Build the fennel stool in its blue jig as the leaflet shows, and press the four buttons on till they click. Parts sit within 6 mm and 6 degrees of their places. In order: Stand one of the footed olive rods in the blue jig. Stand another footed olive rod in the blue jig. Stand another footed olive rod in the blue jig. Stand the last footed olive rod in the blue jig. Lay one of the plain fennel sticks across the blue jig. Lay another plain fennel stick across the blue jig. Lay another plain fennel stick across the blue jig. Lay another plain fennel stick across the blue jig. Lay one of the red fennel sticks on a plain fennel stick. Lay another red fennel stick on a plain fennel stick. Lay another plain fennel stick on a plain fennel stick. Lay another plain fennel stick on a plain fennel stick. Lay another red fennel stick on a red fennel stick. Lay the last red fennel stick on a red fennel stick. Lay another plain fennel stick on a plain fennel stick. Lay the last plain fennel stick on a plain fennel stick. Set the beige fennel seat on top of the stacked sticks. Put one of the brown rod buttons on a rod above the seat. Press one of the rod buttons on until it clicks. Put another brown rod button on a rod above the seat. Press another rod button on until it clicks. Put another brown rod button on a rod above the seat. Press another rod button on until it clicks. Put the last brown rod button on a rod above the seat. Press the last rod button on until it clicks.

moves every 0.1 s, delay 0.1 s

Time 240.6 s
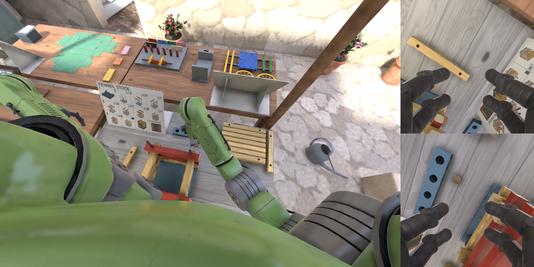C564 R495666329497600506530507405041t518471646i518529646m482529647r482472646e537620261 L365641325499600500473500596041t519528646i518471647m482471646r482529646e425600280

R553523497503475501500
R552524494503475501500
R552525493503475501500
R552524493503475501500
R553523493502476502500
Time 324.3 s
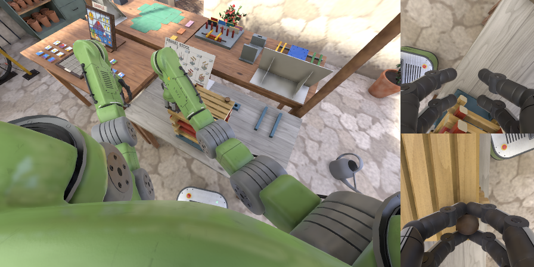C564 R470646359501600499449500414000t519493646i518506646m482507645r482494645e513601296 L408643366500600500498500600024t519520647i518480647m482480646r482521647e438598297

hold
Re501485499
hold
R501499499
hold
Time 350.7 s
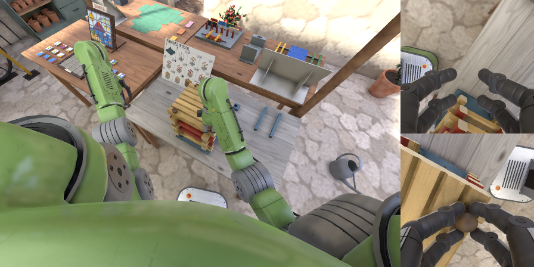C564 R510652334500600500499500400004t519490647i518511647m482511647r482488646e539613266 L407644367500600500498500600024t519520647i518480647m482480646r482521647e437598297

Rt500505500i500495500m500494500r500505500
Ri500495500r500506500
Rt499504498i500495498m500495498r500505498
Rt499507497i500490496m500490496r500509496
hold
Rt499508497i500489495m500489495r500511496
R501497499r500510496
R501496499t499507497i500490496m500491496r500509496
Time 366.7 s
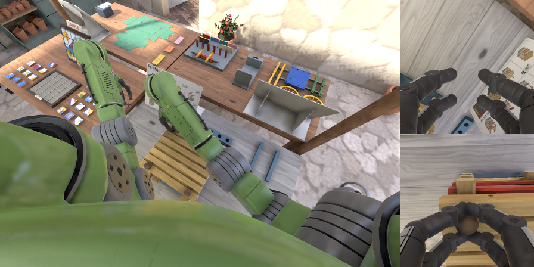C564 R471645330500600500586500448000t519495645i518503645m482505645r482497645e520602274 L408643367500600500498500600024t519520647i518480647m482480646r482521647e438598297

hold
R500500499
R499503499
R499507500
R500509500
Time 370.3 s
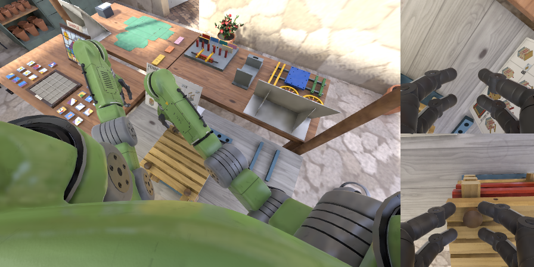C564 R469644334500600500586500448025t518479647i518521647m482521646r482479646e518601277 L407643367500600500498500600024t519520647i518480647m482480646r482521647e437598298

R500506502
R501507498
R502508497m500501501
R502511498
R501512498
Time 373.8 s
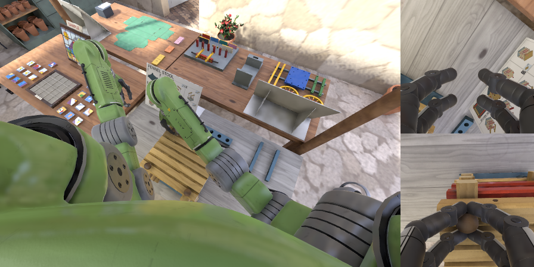C564 R471650331500600500586500448000t519493647i518507647m482507647r482493647e520606274 L407643367500600500498500600024t519520647i518480647m482480646r482521647e437598297

R501498498
R501497499
R500496499i500490496m500491496r500508496
Rr500509496
R500496498
R501496498i500489495
hold
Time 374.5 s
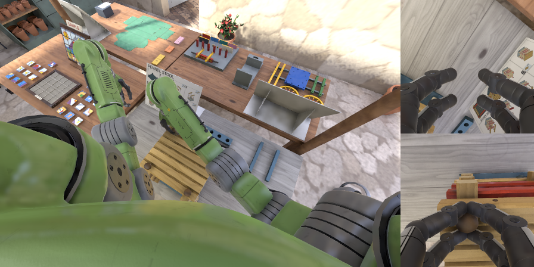C564 R471649330500600500586500448000t519494647i518506647m482505647r482493647e520605273 L407643367500600500498500600024t519520647i518480647m482480646r482521647e437598297

hold
Ri500490495
Rt499502498i500495497m500496497r500503498
Rt499493499i500506498m500507499r500494499
Rt499487500i500513500m500514500r500488500
Rt500487500i500514500m500515500r500487500
Ri500513500m500512500
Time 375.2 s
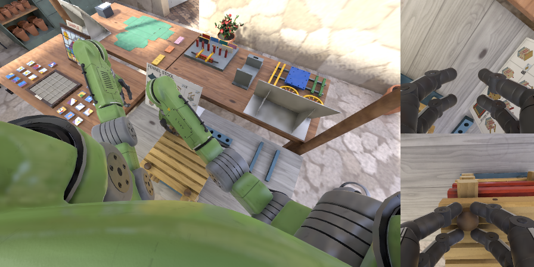C564 R470648330500600500586500448013t518484646i518514646m482514646r482485646e520605273 L407643367500600500498500600024t519520647i518480647m482480646r482521647e437598297

Rt500497500i500505500m500505500r500496500
R501500499i500501500m500501500
Rm500499500
hold
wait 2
R501498498
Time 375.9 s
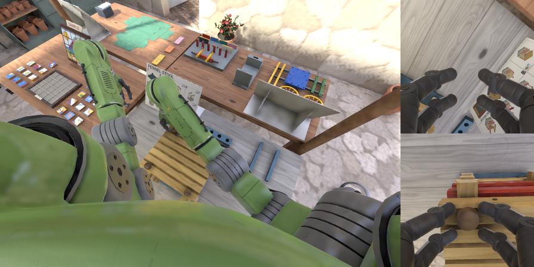C564 R471649331500600500586500448026t518479646i518521646m482521646r482479646e520605274 L407643367500600500498500600024t519520647i518480647m482480646r482521647e437598297

R501492499
R502486500
R505482505
R510483513
R517486524
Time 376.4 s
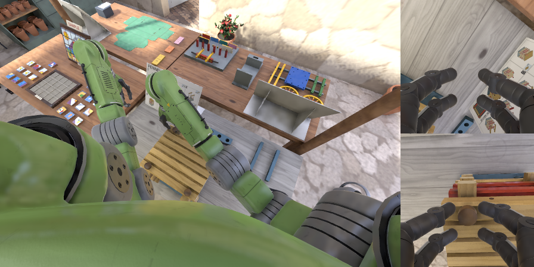C564 R472643332500600500586500448025t518479646i518521646m482521646r482479646e520602274 L407643367500600500498500600024t519520647i518480647m482480646r482521647e437598297

R523492533
R524500537
R522505537
R518506529
R513504519
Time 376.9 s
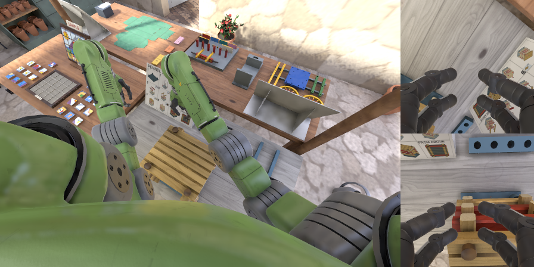C564 R482642350500600499586500448025t518479646i518521646m482521646r482479646e521597285 L407643367500600500498500600024t519520647i518480647m482480646r482521647e437598297

R507502508
hold
R501499498
R501500498
hold
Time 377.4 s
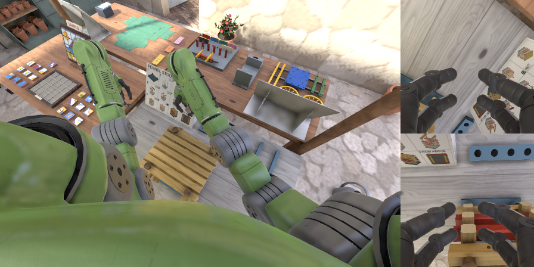C564 R485643354500600500586500448025t518479646i518521646m482521646r482479646e522597288 L407643367500600500498500600024t519520647i518480647m482480646r482521647e437598297

hold
hold
hold
hold
hold
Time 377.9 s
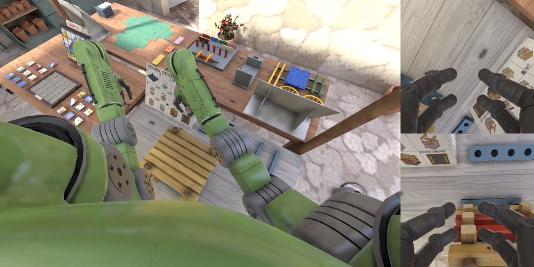C564 R485643354500600500586500448025t518479646i518521646m482521646r482479646e522597288 L407643367500600500498500600024t519520647i518480647m482480646r482521647e437598297

hold
hold
hold
hold
hold
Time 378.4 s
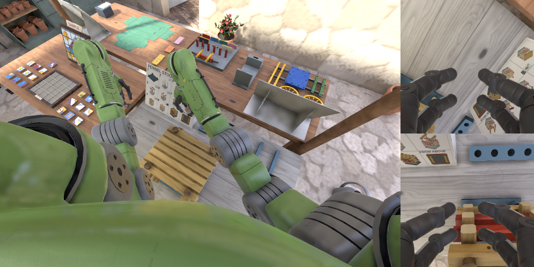C564 R485643354500600500586500448025t518479646i518521646m482521646r482479646e522597288 L407643367500600500498500600024t519520647i518480647m482480646r482521647e437598297

done
